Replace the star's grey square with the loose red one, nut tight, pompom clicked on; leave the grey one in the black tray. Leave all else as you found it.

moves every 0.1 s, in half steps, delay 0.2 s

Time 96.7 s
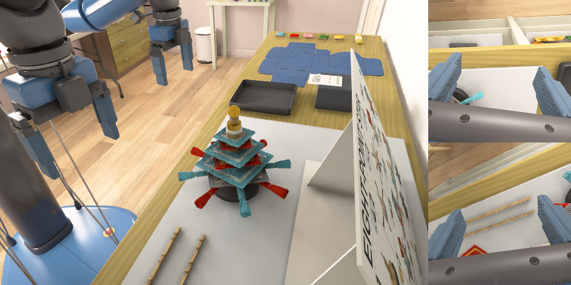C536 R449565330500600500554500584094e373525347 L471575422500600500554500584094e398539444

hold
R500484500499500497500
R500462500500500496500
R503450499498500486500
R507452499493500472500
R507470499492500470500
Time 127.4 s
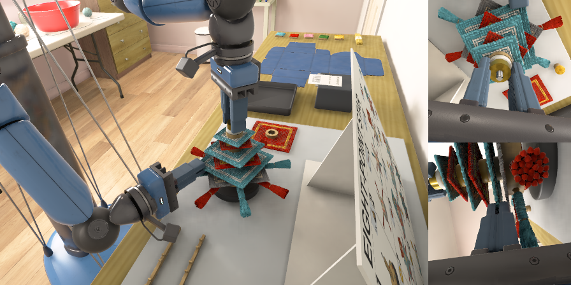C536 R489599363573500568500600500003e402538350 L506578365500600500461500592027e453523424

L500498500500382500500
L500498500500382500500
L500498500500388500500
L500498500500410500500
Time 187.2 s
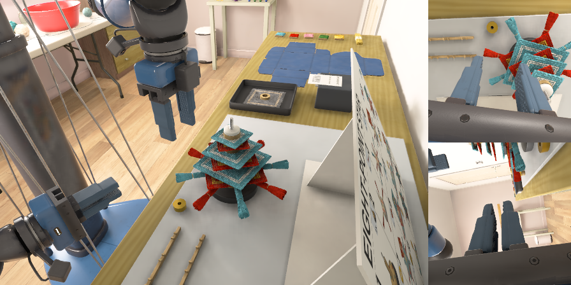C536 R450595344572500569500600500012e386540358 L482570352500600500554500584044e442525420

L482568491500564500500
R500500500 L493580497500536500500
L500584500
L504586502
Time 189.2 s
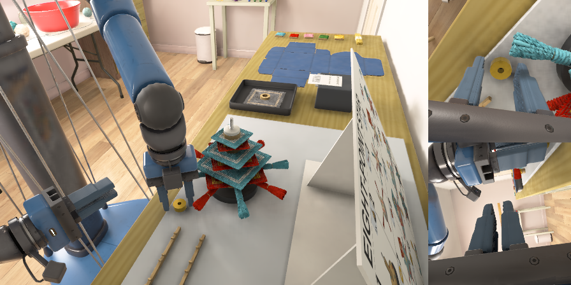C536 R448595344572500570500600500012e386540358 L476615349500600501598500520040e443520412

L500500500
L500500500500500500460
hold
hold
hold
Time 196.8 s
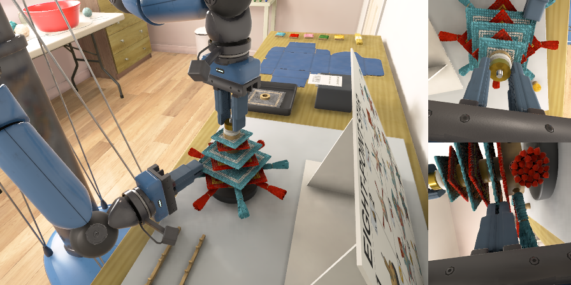C536 R488599362571500570500600500003e404537348 L505576364500600500435500576027e452524424

L499502502500620500500
L499502502500618500500
L499502502500618500500
L499502502500620500500
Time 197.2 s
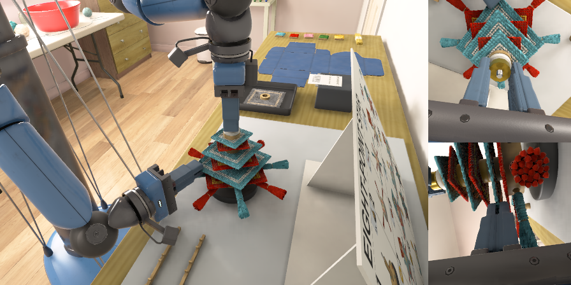C536 R488599362571500570500600500003e404537348 L505576364500600500520500598027e452523424

L499502502500618500500
L499502502500618500500
L499502502500620500500
L499502502500618500500
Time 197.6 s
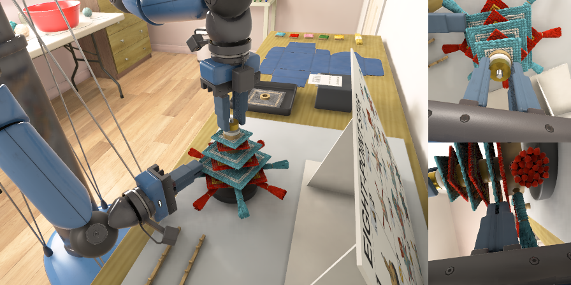C536 R488599362571500570500600500003e404537348 L505576364500600500589500546027e452523424

L499502502500618500500
L499502502500618500500
L499502502500618500500
L499502502500618500500
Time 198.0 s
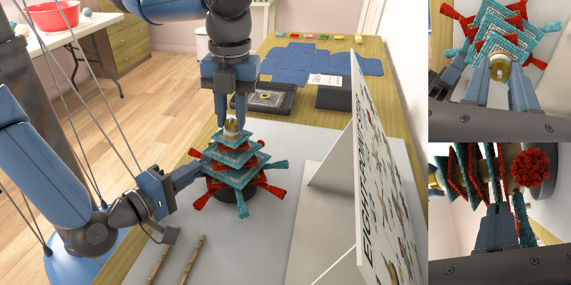C536 R488599362572500570500600500003e404537348 L505577364500600500591500459027e452523424

L499502502500620500500
L499502502500620500500
L499502502500618500500
L499502502500614500500
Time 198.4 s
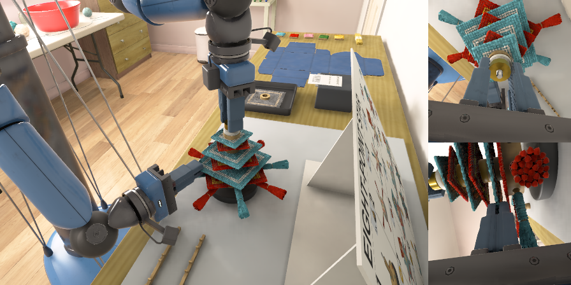C536 R488599362572500570500600500003e404537348 L505577364500600500536500407027e452523424

L499502502500592500500
L499502502500564500511
L499502502500534500500
hold
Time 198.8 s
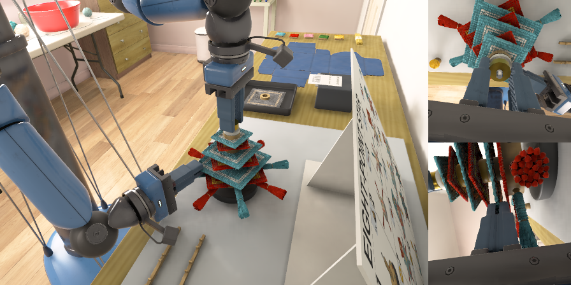C536 R488599362571500570500600500003e404537348 L505577364500600500453500412027e452523424

hold
hold
hold
hold
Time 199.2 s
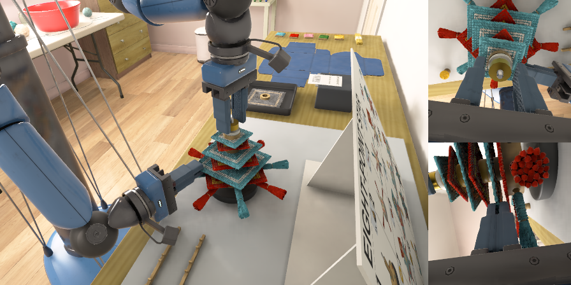C536 R488599362571500570500600500003e404537348 L505577364500600500435500424038e452524424

hold
L500500500500462500500
L500500500500420500500
L500500500500398500500
L500498500500388500500
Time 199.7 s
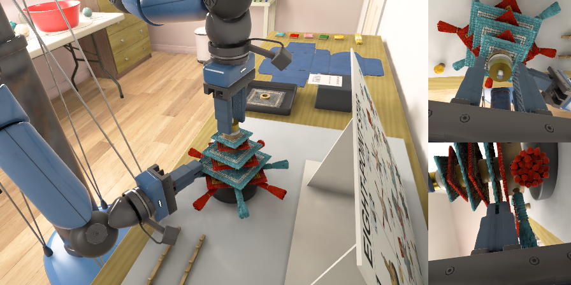C536 R488599362572500570500600500003e404537348 L505577364500600500452500412038e452524424

L500498500500384500500
L500500500500384500500
L500500500500382500500
L500498500500382500500
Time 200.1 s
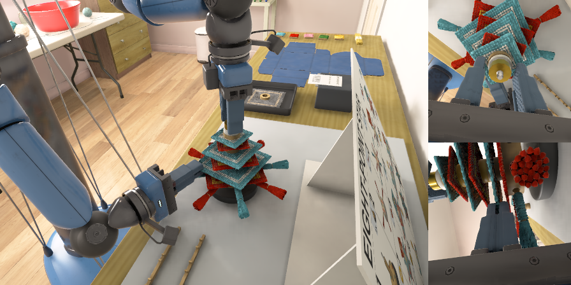C536 R488599362572500570500600500003e404537348 L505577364500600500534500406038e452523424

L500498500500382500500
L497500501500382500500
L497500501500382500500
L500500500500384500500
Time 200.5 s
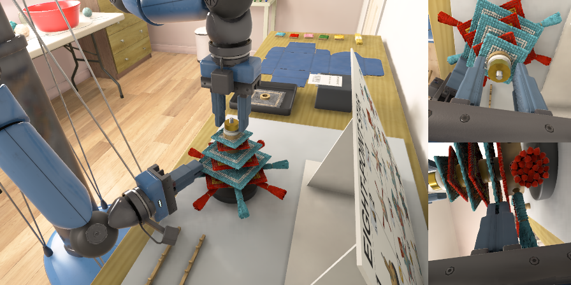C536 R488599362572500570500600500003e404537348 L505577364500600500595500469038e452523424

L500500500500384500500
L500500500500382500500
L500500500500382500500
L500498500500384500500
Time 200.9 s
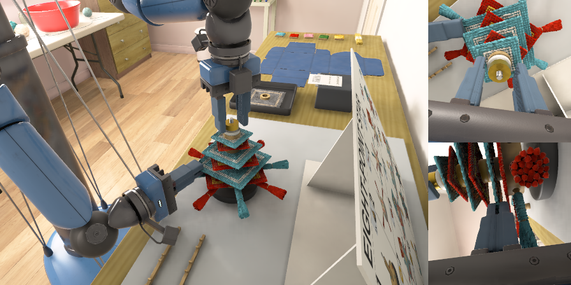C536 R488599362572500570500600500003e404537348 L505577364500600500589500545038e452524424

L499498502500384500500
L500498500500382500500
L500500500500382500500
L500500500500382500500
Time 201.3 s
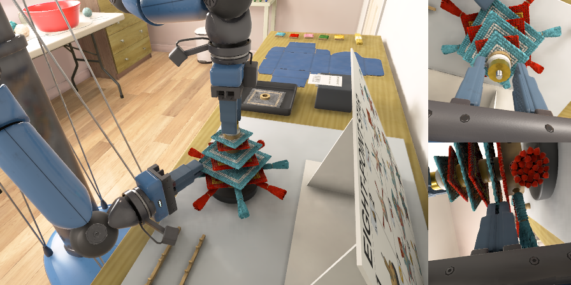C536 R488599362572500570500600500003e404537348 L505577364500600500521500598038e452523424

L499500502500384500500
L500498500500384500500
L500500500500382500500
L500500500500382500500
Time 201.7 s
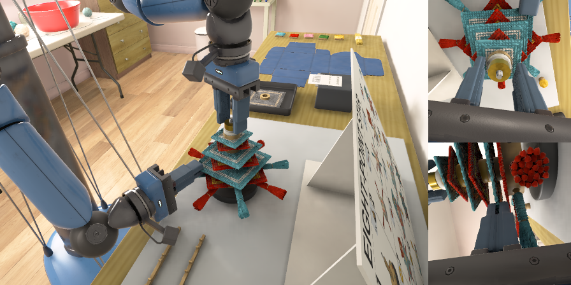C536 R488599362571500570500600500003e404537348 L505577364500600500429500570038e452523424

L500500500500382500500
L500498500501388498500
L500498500501410498500
L497500501500438500462
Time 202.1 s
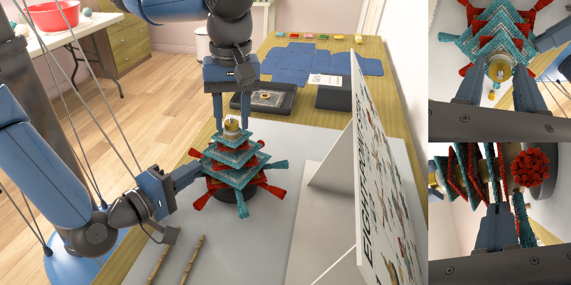C536 R488599362572500570500600500003e404537348 L505577364500600500401500488038e452523424

L497500501500468500500
hold
hold
L500500500498500499500
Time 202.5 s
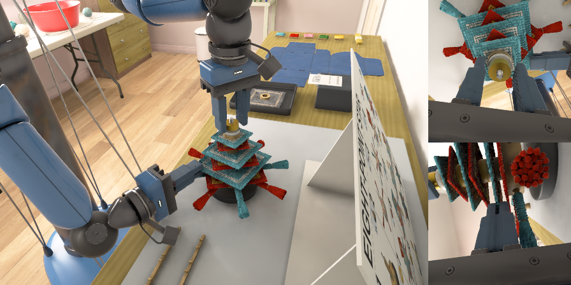C536 R488599362572500570500600500003e404537348 L505577364500600500413500451037e452523424

hold
L500500500500500500500
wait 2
L500500500500540500500
L500500500500580500500
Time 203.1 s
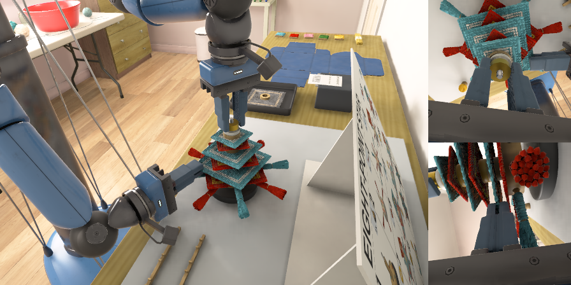C536 R488599362572500570500600500003e404537348 L505577364500600500413500450025e452523424

L500500500500600500500
L500500500500612500500
L500500500500616500500
L500500500500616500500
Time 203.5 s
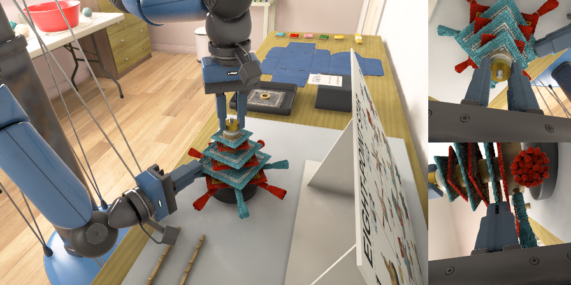C536 R488599362572500570500600500003e404537348 L505577364500600500400500498025e452523424

L498500499500618500500
L498500499500618500500
L497500501500618500500
L497500501500618500500
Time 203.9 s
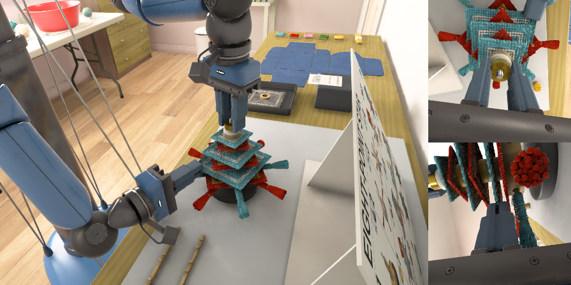C536 R488599362572500570500600500003e404537348 L505577364500600500436500577025e452523424

L497500501500618500500
L497500501500616500500
L497500501500616500500
L499500502500618500500
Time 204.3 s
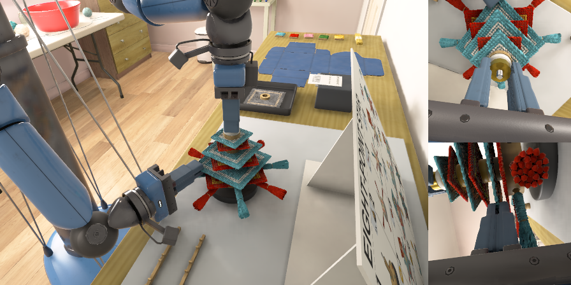C536 R488600362571500570500600500003e404537348 L505577364500600500520500598025e452524424

L499500502500618500500
L499500502500616500500
L499500502500618500500
L499500502500618500500
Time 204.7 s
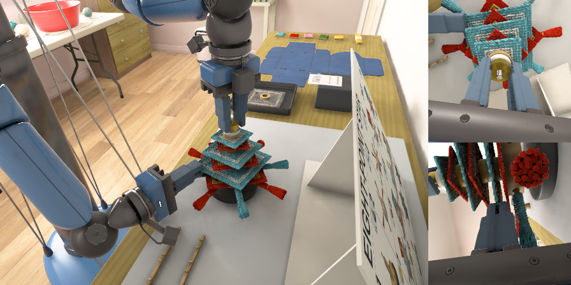C536 R488599361571500570500600500003e404537348 L505577364500600500589500546025e452523424

L499500502500618500500
L499500502500618500500
L501500503500616500500
L501500503500616500500
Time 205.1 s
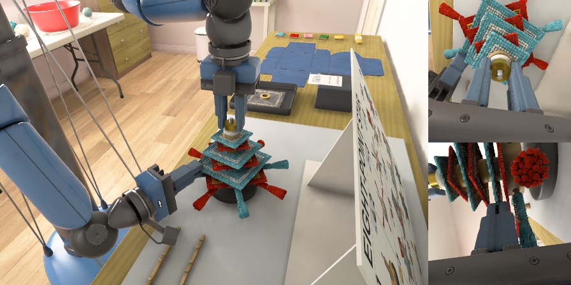C536 R488599362572500570500600500003e404537348 L505577364500600500591500459025e452523424

L501500503500618500500
L501500503500618500500
L501500503500616500500
L502500501500612500500
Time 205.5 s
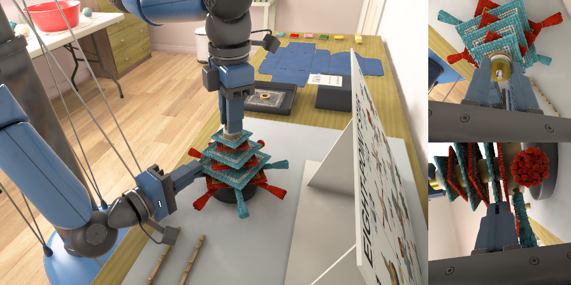C536 R488599362572500570500600500003e404537348 L505577364500600500524500403025e452523424

L502500501500590500500
L502500501500562500513
L502500501500532500500
L500500500500510500500
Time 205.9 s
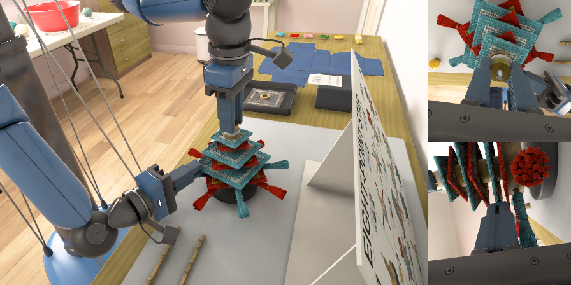C536 R488599362571500570500600500003e404537348 L505577364500600500453500412025e452523424

hold
L500498500500500500500
hold
hold
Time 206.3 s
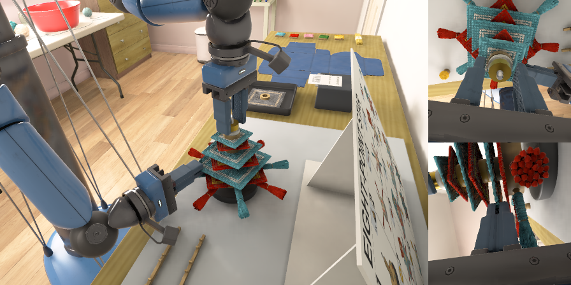C536 R488599362572500570500600500003e404537348 L505577364500600500435500424038e452523424

hold
L500500500500462500500
L500500500500420500500
L500500500500398500500
L500500500500388500500
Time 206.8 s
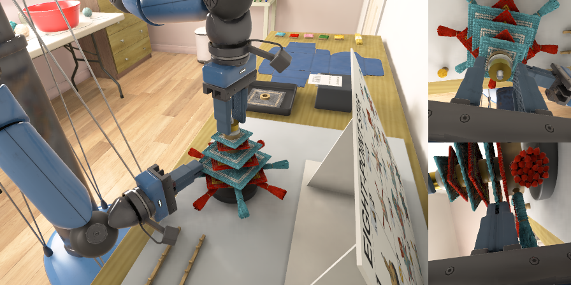C536 R488599362572500570500600500003e404537348 L505577364500600500445500417038e452523424

L499498502500384500500
L499498502500384500500
L500500500500382500500
L500500500500382500500
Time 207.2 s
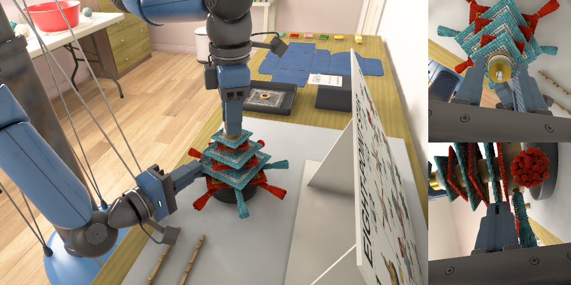C536 R488599362572500570500600500003e404537348 L505577364500600500513500401038e452523424

L498500499500382500500
L498500499500382500500
L500500500500384500500
L499498502500384500500
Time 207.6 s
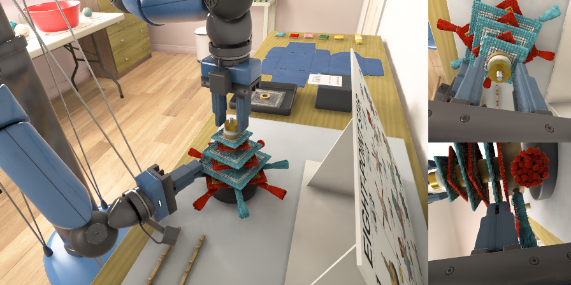C536 R488599362572500570500600500003e404537348 L505577364500600500585500448038e452524424

L499498502500382500500
L500500500500382500500
L500500500500382500500
L500500500500382500500
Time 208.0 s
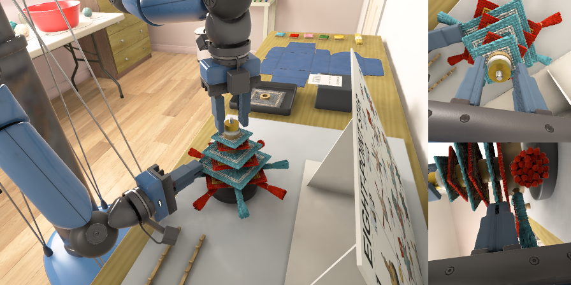C536 R488599362572500570500600500003e404537348 L505577364500600500589500545038e452524424

L500500500500384500500
L500498500500384500500
L500498500500382500500
L500500500500382500500
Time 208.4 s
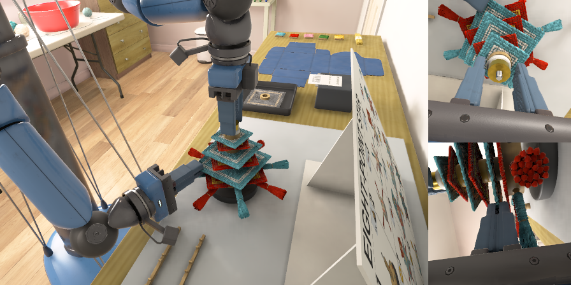C536 R488599362572500570500600500003e404537348 L505577364500600500532500595038e452524424

L499500502500382500500
L499498502498382499500
L500498500498382499500
L500500500500384500500
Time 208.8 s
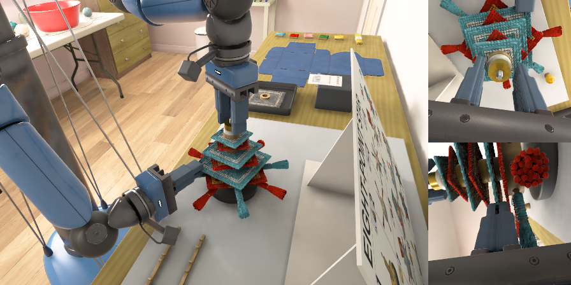C536 R488599362572500570500600500003e404537348 L505577364500600501437500577038e452523424

L500500500500384500500
L498500499500386500500
L498500499500408500500
L500498500500438500462
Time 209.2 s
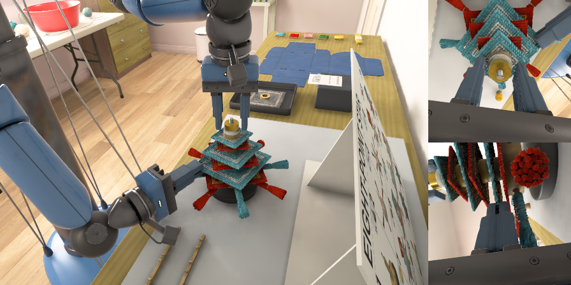C536 R488599362572500570500600500003e404537348 L505577364500600500400500499038e452523424

L500498500500468500500
hold
hold
hold
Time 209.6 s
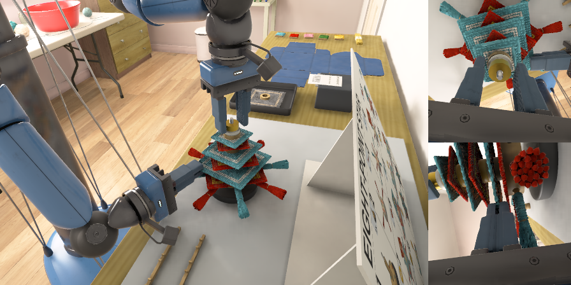C536 R488599362572500570500600500003e404537348 L505577364500600500412500452038e452523424

hold
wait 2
L499500502500538500500
L499500502500580500500
L499502502500602500500
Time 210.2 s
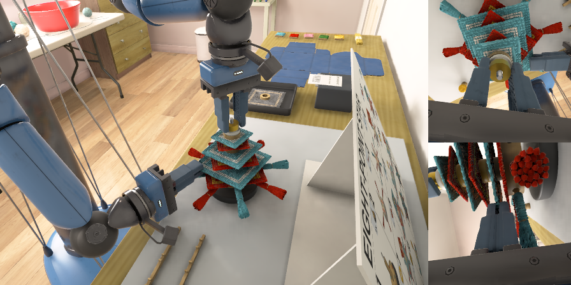C536 R488599362572500570500600500003e404537348 L505577364500600500413500451027e452523424

L500502500500610500500
L500502500500616500500
L499502502500618500500
R500500500 L499502502500618500500
